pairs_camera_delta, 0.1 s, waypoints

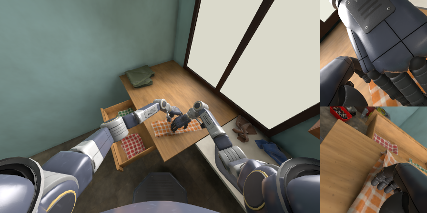R 141 169 779, 0 62 79, -96 22 -18, 67, tips 15 6 124, 21 87 125, 4 87 125, -12 88 122, -27 90 109. L 114 97 835, 1 61 79, -96 23 -17, 66, tips 15 -6 124, 23 -87 125, 6 -87 125, -10 -40 66, -22 -39 60. Base. Head 0 52. Camera 1507, 0 -61 -79

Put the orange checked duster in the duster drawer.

R: position x=+0 y=+6 z=+7 grip=-1 thumb thumb_x=+0 thumb_y=+0 thumb_z=+0 index index_x=+0 index_y=+0 index_z=+0 middle middle_x=+0 middle_y=+0 middle_z=+0 ring ring_x=+0 ring_y=+0 ring_z=+0 | L: position x=+0 y=+6 z=+7 rotation rx=+0.1 ry=+0.8 rz=+0.5 grip=+1 thumb thumb_x=+0 thumb_y=+0 thumb_z=+0 index index_x=+0 index_y=+0 index_z=+0 middle middle_x=+0 middle_y=+0 middle_z=+0 ring ring_x=+0 ring_y=+0 ring_z=+0 little little_x=+0 little_y=+0 little_z=-1 | base forward=+0 left=+1 turn_left=+0.0 | head pan=+0.3 tilt=+0.3
